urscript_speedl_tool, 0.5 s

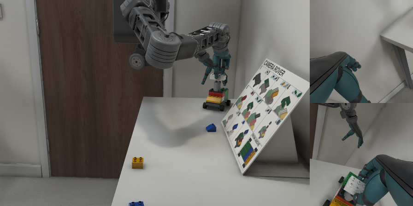R 287 295 1428, -2 100 1, 48 0 88, 28, tips 15 23 124, 24 66 126, 6 66 125, -10 40 61. L 332 408 1757, 1 100 0, -98 1 18, 96, tips 15 12 123, 21 -106 124, 4 -106 125, -13 -107 122. Base. Camera 449, 0 29 96, 100 -1 0

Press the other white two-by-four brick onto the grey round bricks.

speedl(in_tool([0.000, 0.002, 0.019, 0.00, 0.01, 0.00]), a=5) # right
rq_move(220) # right
set_thumb([0.000, 0.000, 0.000]) # right
set_index([0.000, 0.000, 0.000]) # right
set_middle([0.000, 0.000, 0.000]) # right
set_ring([0.000, 0.000, 0.000]) # right
speedl(in_tool([0.000, 0.000, 0.000, 0.00, 0.00, 0.00]), a=5) # left
rq_move(0) # left
set_thumb([0.000, 0.000, 0.000]) # left
set_index([0.000, 0.000, 0.000]) # left
set_middle([0.000, 0.000, 0.000]) # left
set_ring([0.000, 0.000, 0.000]) # left
set_base([0.000, 0.000, 0.000])
